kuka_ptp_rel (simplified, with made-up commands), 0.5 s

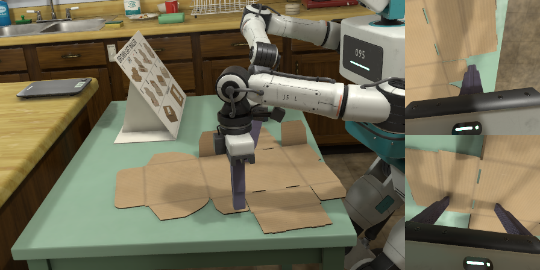R joints 107 13 -101 95 -90 80 -94, 484 -8 17, 27 -2 -96, 8 100 0, 127. L joints 94 38 -84 63 89 -99 20, 583 304 36, 1 0 -100, 9 100 0, 0. Torso joints 196. Base. Camera 802 1156 557, -16 -91 -38, -97 21 -8

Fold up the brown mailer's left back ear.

R: GRIP(127.6)
L: PTP_REL {A1 -0.15, A2 -0.25, A3 -0.02, A4 -0.47, A5 -0.12, A6 0.18, A7 -0.24}
L: GRIP(0.3)
